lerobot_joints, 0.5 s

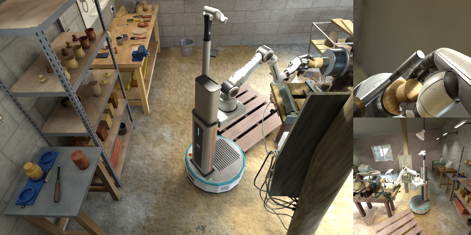R joints 6 47 101 52 -114 5, 841 -156 311, 80 -60 0, 20 27 94, 46, tips 22 31 177, 34 99 178, 9 98 178, -14 61 80, -31 59 73. Torso joints 574. Base. Camera -956 -906 1387, 35 60 -72, 83 -55 -5
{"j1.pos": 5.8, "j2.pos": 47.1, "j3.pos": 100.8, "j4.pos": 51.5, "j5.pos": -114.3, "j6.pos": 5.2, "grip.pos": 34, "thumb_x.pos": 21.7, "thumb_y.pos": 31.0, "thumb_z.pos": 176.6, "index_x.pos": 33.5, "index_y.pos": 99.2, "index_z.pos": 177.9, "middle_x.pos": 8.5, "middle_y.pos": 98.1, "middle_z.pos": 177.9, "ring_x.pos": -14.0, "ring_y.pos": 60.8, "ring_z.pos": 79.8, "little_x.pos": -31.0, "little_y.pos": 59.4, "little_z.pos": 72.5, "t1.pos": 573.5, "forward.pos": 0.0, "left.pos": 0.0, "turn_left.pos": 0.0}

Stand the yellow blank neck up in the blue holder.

{"j1.pos": 3.5, "j2.pos": 42.4, "j3.pos": 109.9, "j4.pos": 56.9, "j5.pos": -121.5, "j6.pos": 9.1, "grip.pos": 23, "thumb_x.pos": 23.7, "thumb_y.pos": 59.6, "thumb_z.pos": 169.4, "index_x.pos": 31.7, "index_y.pos": 85.4, "index_z.pos": 174.8, "middle_x.pos": 8.9, "middle_y.pos": 84.3, "middle_z.pos": 173.5, "ring_x.pos": -14.2, "ring_y.pos": 61.3, "ring_z.pos": 79.6, "little_x.pos": -30.4, "little_y.pos": 59.4, "little_z.pos": 72.5, "t1.pos": 573.7, "forward.pos": 0.0, "left.pos": 0.0, "turn_left.pos": 0.0}
